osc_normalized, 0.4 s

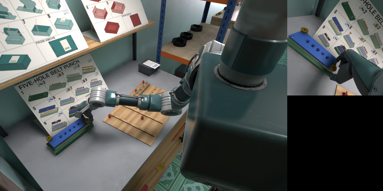R 569 -200 66, -1 -1 -100, 97 -25 0, 21, tips 15 22 124, 15 72 125, 6 44 74, -10 40 66, -21 40 59. Base. Camera 141 264 736, 20 -73 -66, -96 -29 3

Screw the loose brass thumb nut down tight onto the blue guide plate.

[-0.001, 0.006, 0.002, 0.000, 0.000, 0.000, 0.72, -0.001, 0.031, 0.000, 0.003, -0.032, 0.000, 0.000, 0.000, 0.000, 0.000, 0.000, 0.000, 0.000, 0.000, 0.000, 0.000, 0.000, 0.000]
